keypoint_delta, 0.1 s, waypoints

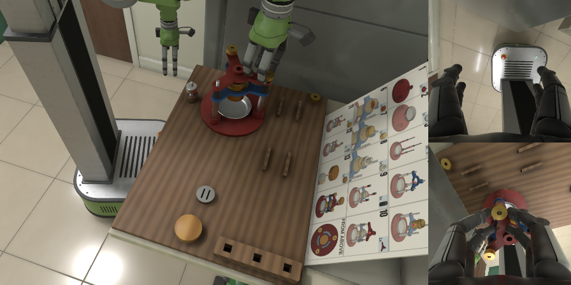R 139 495 564, 0 100 0, -56 0 -83, 24, tips 19 -20 148, 18 20 148, -18 18 147, -18 -17 147. L -117 831 984, 0 100 0, 2 0 -100, 126, tips 18 74 147, 18 -74 147, -18 -74 147, -18 74 147. Base. Camera 1526, 5 81 58, 100 -6 0

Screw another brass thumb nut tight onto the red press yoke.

R500500500491500485509500515t500527485i500462477m500466480r500534480 L500500500 B500500500
